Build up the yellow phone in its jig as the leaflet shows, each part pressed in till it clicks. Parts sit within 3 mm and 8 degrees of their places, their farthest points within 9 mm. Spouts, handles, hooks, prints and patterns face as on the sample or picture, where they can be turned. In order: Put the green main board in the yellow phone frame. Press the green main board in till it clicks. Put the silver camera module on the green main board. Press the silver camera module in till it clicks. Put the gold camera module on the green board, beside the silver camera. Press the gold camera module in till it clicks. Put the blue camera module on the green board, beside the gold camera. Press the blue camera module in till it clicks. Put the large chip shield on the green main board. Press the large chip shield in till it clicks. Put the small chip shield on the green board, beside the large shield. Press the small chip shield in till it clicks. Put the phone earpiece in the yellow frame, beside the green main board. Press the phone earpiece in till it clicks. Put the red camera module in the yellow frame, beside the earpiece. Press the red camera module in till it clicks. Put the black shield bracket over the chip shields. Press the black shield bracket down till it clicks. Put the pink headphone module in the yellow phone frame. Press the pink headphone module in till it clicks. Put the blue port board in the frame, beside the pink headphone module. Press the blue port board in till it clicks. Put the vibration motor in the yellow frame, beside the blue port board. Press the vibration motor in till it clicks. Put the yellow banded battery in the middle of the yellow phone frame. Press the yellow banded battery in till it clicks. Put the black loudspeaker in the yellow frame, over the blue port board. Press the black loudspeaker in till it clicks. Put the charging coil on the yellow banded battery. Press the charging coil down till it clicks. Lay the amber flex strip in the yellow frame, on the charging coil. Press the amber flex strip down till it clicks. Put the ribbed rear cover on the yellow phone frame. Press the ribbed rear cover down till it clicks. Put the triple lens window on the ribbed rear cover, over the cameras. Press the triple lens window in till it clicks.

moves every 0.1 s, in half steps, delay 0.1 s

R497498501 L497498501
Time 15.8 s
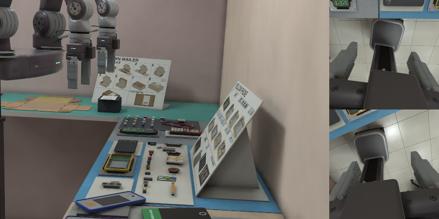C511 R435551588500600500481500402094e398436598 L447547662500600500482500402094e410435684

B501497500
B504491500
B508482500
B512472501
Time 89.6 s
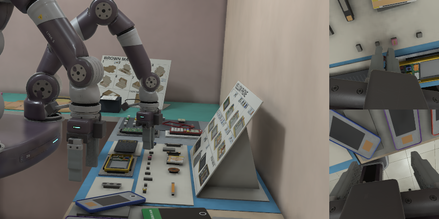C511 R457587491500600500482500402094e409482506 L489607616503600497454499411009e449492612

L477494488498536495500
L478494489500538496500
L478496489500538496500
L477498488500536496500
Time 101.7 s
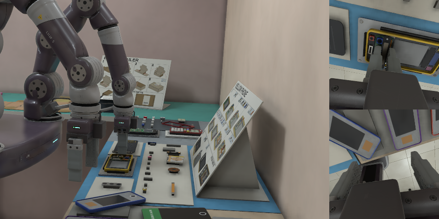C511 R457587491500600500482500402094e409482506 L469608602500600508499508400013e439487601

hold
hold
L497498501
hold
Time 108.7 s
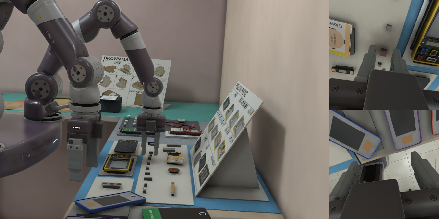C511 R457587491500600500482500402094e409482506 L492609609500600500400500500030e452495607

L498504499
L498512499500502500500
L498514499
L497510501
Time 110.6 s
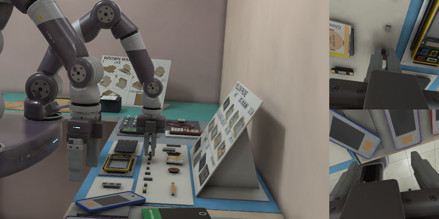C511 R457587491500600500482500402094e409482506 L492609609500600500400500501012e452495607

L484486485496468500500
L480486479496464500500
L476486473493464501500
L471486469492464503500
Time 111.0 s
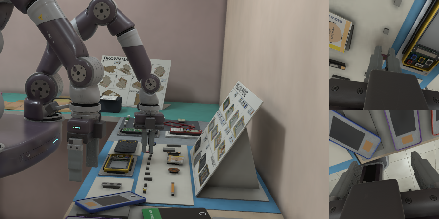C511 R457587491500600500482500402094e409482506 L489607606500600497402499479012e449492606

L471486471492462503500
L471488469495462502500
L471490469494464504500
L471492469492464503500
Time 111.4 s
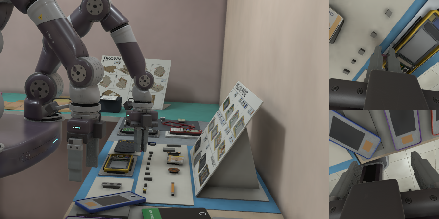C511 R457587491500600500482500402094e409482506 L483604599500600493412496453012e444489604

L471494469492464503500
L471496471494462504500
L471496471493462506500
L471498469493464506500
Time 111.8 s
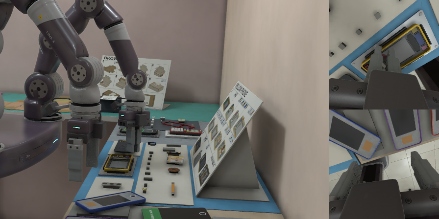C511 R457587491500600500482500402094e409482506 L478603593500599488428492432012e440487602

L471502469493464506500
L471502469493464506500
L471504471493464508500
L471504471493464508500
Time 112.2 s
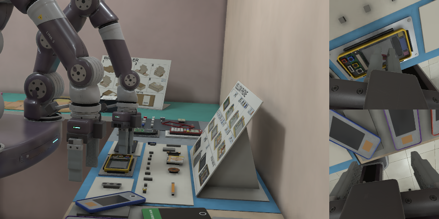C511 R457587491500600500482500402094e409482506 L472603586500599484449486415012e438486600

L471506469493464508500
L473508470493464508500
L474510474493464508500
L478510478494466509500
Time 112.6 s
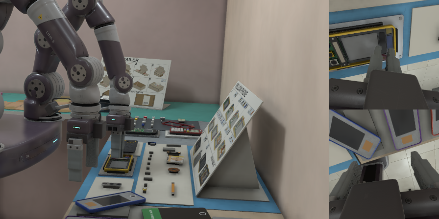C511 R457587491500600500482500402094e409482506 L466605579499598479475479406012e437487598

L484510485495470507500
L490510492496476505500
L495506496497488503500
hold
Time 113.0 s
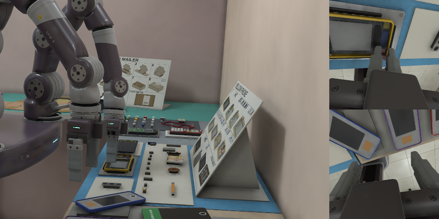C511 R457587491500600500482500402094e409482506 L463608576500597475497475403012e437488597

hold
hold
L498506499
L498516499e514510497
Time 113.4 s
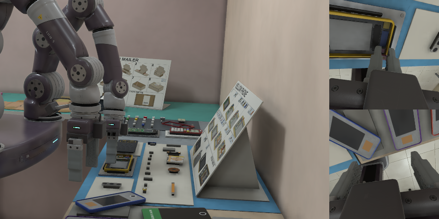C511 R457587491500600500482500402094e409482506 L463608575499597475499475403012e437488597

L497518501e517512496
L500512500e512508498
L500506500e505504498
L497502501498500499504e502502501
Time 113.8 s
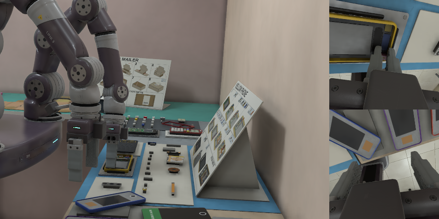C511 R457587491500600500482500402094e409482506 L463612575499597475499475403012e440491596

L497498501
hold
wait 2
L498496499
L497492501503500499500
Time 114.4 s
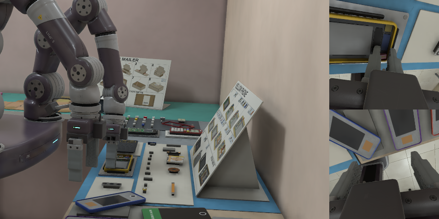C511 R457587491500600500482500402094e409482506 L463612575499597474499474404016e440491596

L499492504509498499500
L499494504514496501491
L499496504519496501500
L500498504523496501500
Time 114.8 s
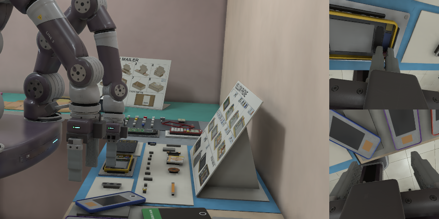C511 R457587491500600500482500402094e409482506 L463610576499598481501481402003e440489594

L500500504526494500500
L500500504524494499500
L500502504516496498500
L499506504
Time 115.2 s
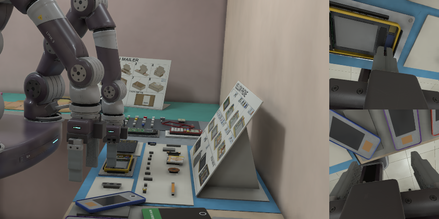C511 R457587491500600500482500402094e409482506 L463611577500600499504499400003e441488588

L497508501
L498506499500502500500
L500502500500512500500
Re500498500 L500500500500520500500e495504502
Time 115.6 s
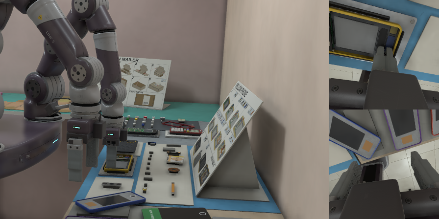C511 R457587491500600500482500402094e409482506 L463612577500600500503500400003e442489586

L500502500500516500500
L499504502
L499506502
L497508501
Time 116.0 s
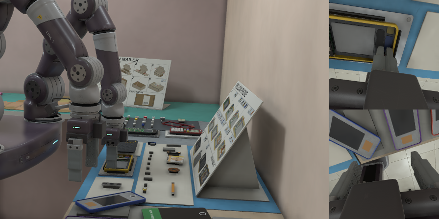C511 R457587491500600500482500402094e409482506 L464612577500600500494500400003e442490587

hold
hold
L497502501
L497496501
L497488501
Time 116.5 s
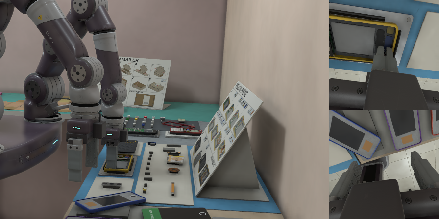C511 R457587491500600500482500402094e409482506 L464612577500600500494500400003e442490587

L499482504500502500519
L502484512498512499500
Re500498500 L506488524496524500537e490496526
Re500496500 L512492541494530500500e491500538
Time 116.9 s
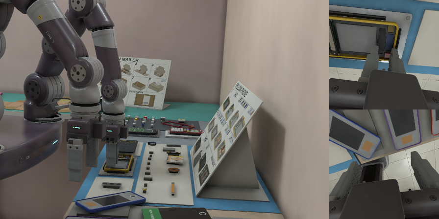C511 R457587491500600500482500402094e409482506 L464609578500600499488499401037e440488588

L518492557493534497500e497498544
Re503496499 L522492569493536497500e504498549
L523494578494536498500e509500553
L526496581494536498500e511502554
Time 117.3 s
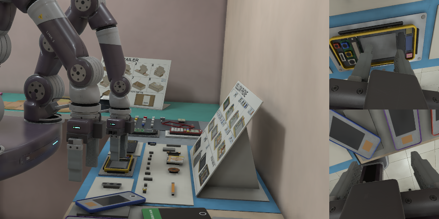C511 R457587491500600500482500402094e409481506 L468608590500600493463494407042e439487598

Re500500500 L526496581494536498500e508506551
L526496581495536496500
L526496581496536494500
L526496581495536496500
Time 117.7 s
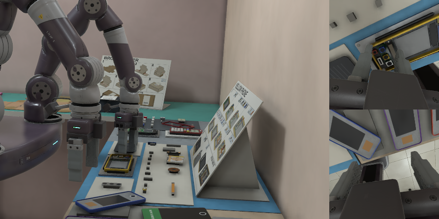C511 R457587491500600500482500402094e410481506 L474607607500599488440490421042e441489609

L526498581493536495500
L526500581494536493500
L526500581494534493500
L524500581496534494500
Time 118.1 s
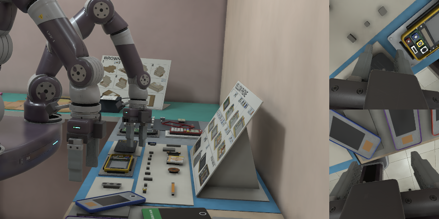C511 R457587491500600500482500402094e410481506 L479607624500598482421489440042e444492620

L524500581495536491500
L526502581495536491500
L526502581495534491500
L526502581495534491500
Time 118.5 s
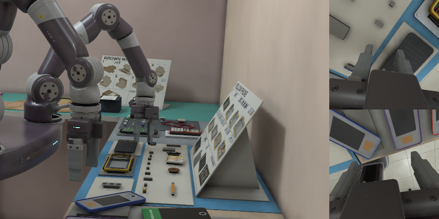C511 R457587491500600500482500402094e410481506 L485607641500597477408491462042e447497630

L524504579495534491500
L524504570495536491500
L518504557494534489500
L513504542496528490500
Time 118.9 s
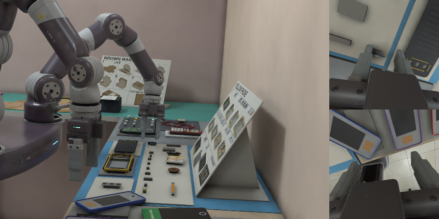C511 R457587491500600500482500402094e410481506 L490608657499596472401495488042e450505641

L507504526497522492500
L502502512
L499500502501504498500
hold
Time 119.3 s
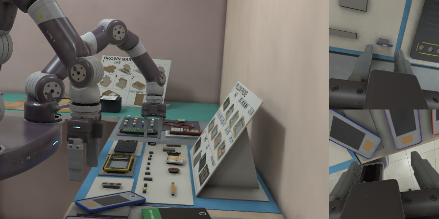C511 R457587491500600500482500402094e410481506 L492609662500595470400500501042e452509646

hold
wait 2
L499496497
hold
hold
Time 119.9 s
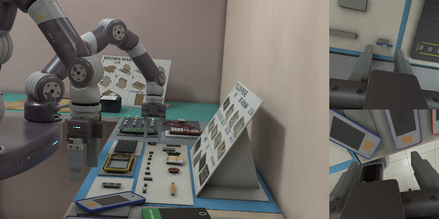C511 R457587491500600500482500402094e410481506 L492609662500595470400500501042e452509646

hold
L498508499498500499474
L498518499
L498520499
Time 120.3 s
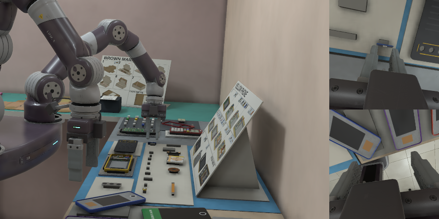C511 R457587491500600500482500402094e410481506 L492611662500595469400500501016e452510646

L498516499
L496508499
L496502499
hold
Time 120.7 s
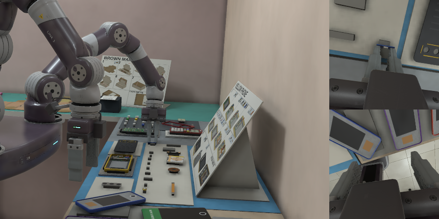C511 R457587491500600500482500402094e410481506 L492614662500595469400500501016e453512647

hold
L499500497500500500492
hold
hold
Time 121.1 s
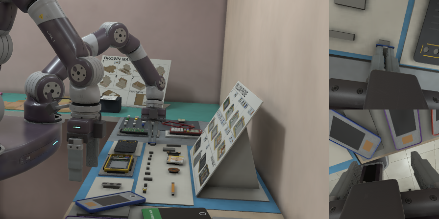C511 R457587491500600500482500402094e410481506 L492614662500595469400500501008e453512647

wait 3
L497492497
L498484499
L500474500
Re500502500 L497472497502500501500e498476495
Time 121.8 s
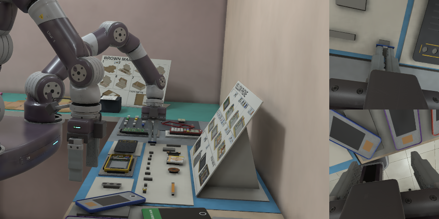C511 R457587491500600500482500402094e410481506 L492612662500595469400500501008e453511647

L493478484508500501500
L488486470515500500500
L484488448522500498500
L478488431526500500500
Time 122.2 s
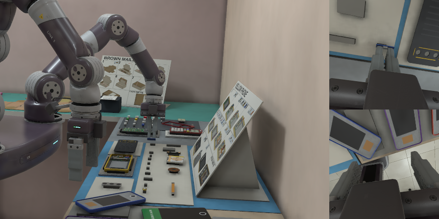C511 R457587492500600500482500402094e409481506 L491608658500597477400500501008e452505643

L474488414526500500500
L471488405523500501500
L468490401523502501500
L468492401524502499500
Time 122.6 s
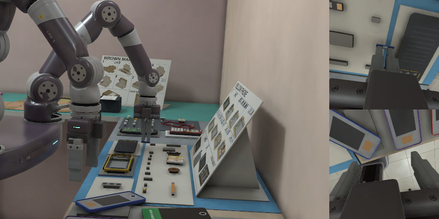C511 R457587491500600500482500402094e409481506 L486606639500600495400500501008e448494627

L468492401524500499500
L469494399523500501500
L469496399523500501500
L469498399523500501500
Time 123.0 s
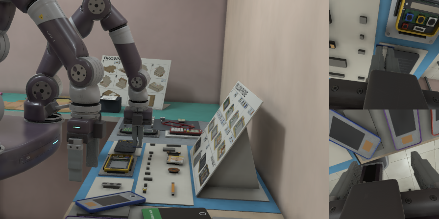C511 R457587491500600500482500402094e410481506 L480605619501599514400500502008e444489610

Re500502500 L468498401523500501500e499500418
L470500404524500499500
L470502404524500499500
L470502404525498501500
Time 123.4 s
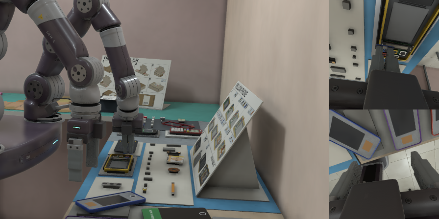C511 R457587491500600500482500402094e409481506 L474605598502595532400501502008e442489592

L474502414523498501500
L480504427523500501500
L484506448521500502500
L489506468515500500500
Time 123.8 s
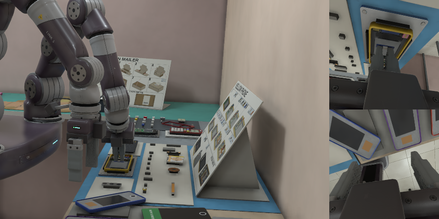C511 R457587491500600500482500402094e409481506 L469605580502587549400501502008e441494575

L494504487509500499500
hold
hold
hold
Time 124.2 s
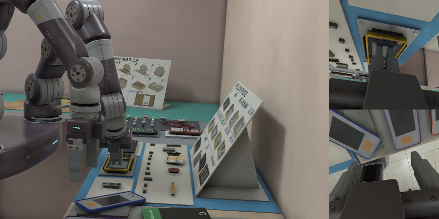C511 R457587491500600500482500402094e409481506 L468606577502584554400501502008e441498569

hold
hold
L499500502
L499500504
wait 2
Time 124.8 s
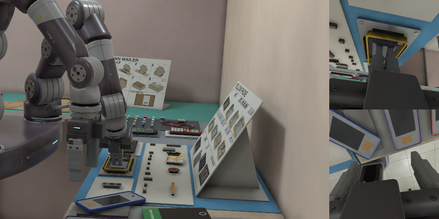C511 R457587491500600500482500402094e409481506 L468607578502584554400501502008e442498569

L499498502
hold
L497504501
L496512500499498502500
L498516499
L498514499
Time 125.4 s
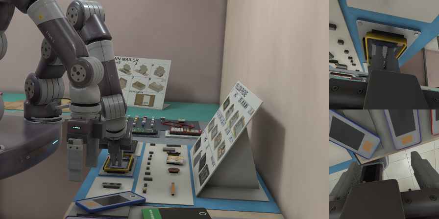C511 R457587491500600500482500402094e409481506 L468608578501584554400500501008e442498569

L497510501
hold
L499500502500500500505
hold
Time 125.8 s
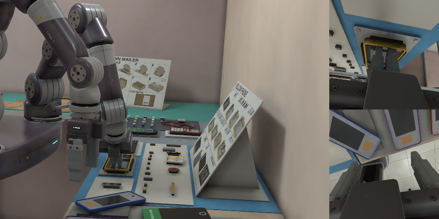C511 R457587491500600500482500402094e409481506 L468610577501584554400500501008e444500567

hold
hold
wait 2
L497494501
L497490501498500499500
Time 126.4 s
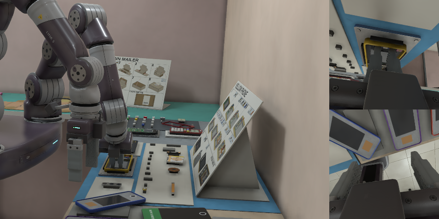C511 R457587491500600500482500402094e409481506 L468610577500584554400500501013e444500567

L499492502492500499500
L499496502483500500487
L499498502474500500500
L497500501470500501500
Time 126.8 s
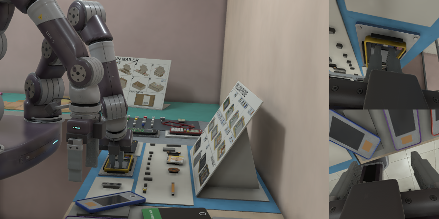C511 R457587491500600500482500402094e409481506 L468609577501587548400500501004e442498570

L497502501468500500500
L497504501467500502500
L497504501465500501500
L497502501466500499500
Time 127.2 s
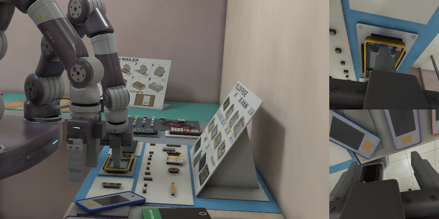C511 R457587491500600500482500402094e409481506 L468610577500596527400500501000e441493579

L497502501468500500500
L499502502470498501500
L501504503480500501500
L499504502
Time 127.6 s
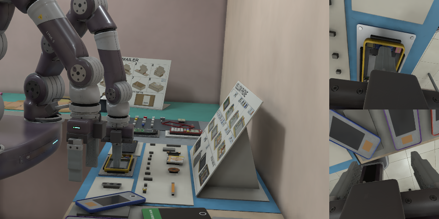C511 R457587491500600500482500402094e409481506 L467611577500600503400500501000e442490587

L497506501
L498508499
L498508499
L497508501
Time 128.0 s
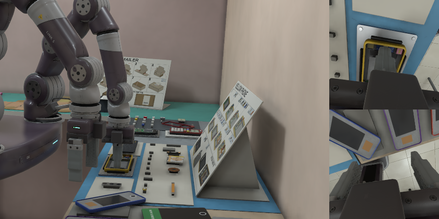C511 R457587491500600500482500402094e409481506 L468612578499600500400499501000e443491588

L497508501
hold
hold
L497502501
L497496501
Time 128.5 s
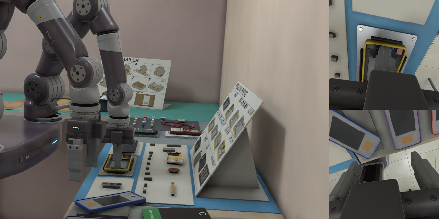C511 R457587491500600500482500402094e409481506 L468612577500600500400500501000e443491588

L497488501
L498480499500500500530
L504474489
L513472473
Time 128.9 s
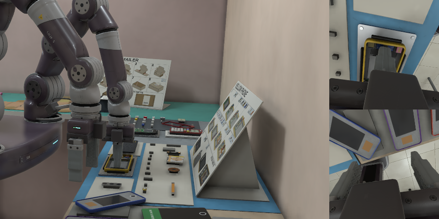C511 R457587491500600500482500402094e409481506 L468610577499600500400499501003e441489589

L527474453
L539476436
L546482422
L552488413
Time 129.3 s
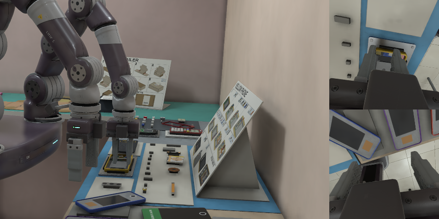C511 R457587491500600500482500402094e409481506 L473605568499600500400499501030e440489586

L554496408
L554504409
L547510420
L538516431
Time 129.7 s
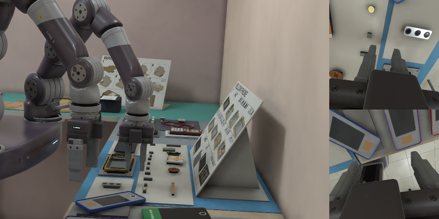C511 R457587491500600500482500402094e409481506 L485604549499600501400499501030e446496576

L528522451
L518524471
L507516488
hold
